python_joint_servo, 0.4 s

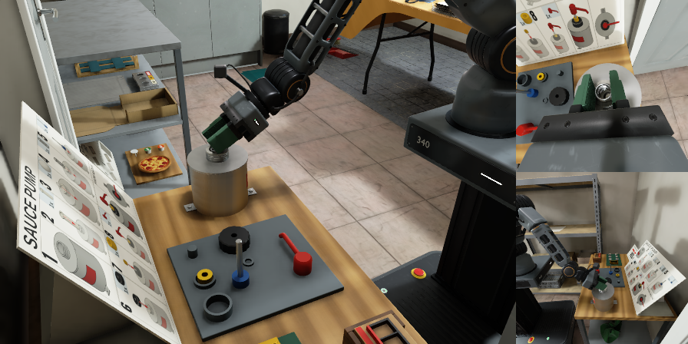R joints 26 40 109 148 29 19, 606 -207 151, 84 -11 -54, -13 -99 0, 25. Torso joints 522. Camera 911 534 577, -40 -74 -54, -87 49 -2
arm.servo_j([0.446, 0.696, 1.908, 2.581, 0.511, 0.326])
arm.gripper.move(0.025)
torso.move(0.522)

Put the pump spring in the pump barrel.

arm.servo_j([0.445, 0.697, 1.907, 2.581, 0.509, 0.326])
arm.gripper.move(0.036)
